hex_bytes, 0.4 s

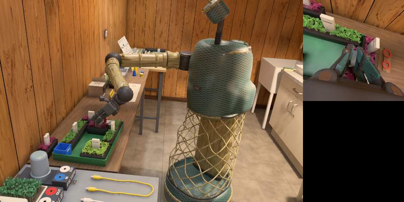R -264 659 1244, -68 73 11, 14 -1 99, 12. Base. Camera 1575, 2 39 92, 100 -6 0

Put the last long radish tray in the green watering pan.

80680280D800800800B74800800800
